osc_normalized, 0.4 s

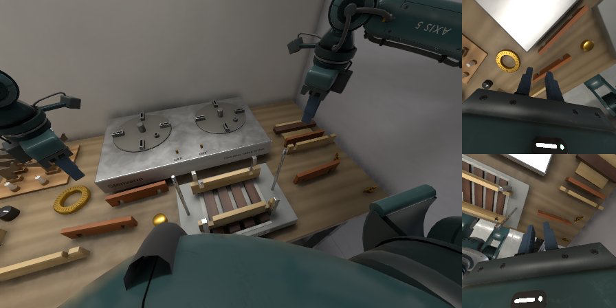R 393 -319 1054, 0 0 -100, 58 -81 0, 18. L 455 246 982, 0 1 -100, -83 -55 0, 26. Base. Head -18 48. Camera 104 -24 1316, 64 -21 -74, -31 -95 0

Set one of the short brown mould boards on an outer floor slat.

[0.220, -0.423, 0.033, 0.000, -0.001, -0.431, 0.67, 0.005, -0.197, -0.163, -0.005, 0.005, -0.449, 0.52, 0.000, 0.000, 0.000, 0.000, 0.000]
